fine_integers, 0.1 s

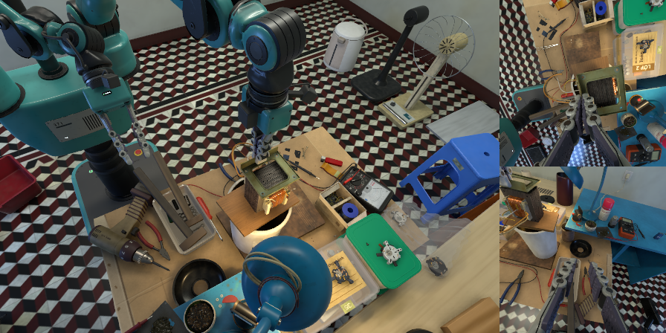R 508 124 317, 77 0 -64, 0 -100 0, 26. L 677 347 363, 0 0 -100, 100 1 0, 0. Camera 953 128 828, -46 33 -82, 52 85 5
50822,12425,31699,-28440,-38,-13275,2600,67705,34656,36322,22024,22351,-8,0

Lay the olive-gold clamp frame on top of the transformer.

50813,12432,31701,-28427,-20,-13278,2600,67737,34709,35719,22023,22347,-1,0
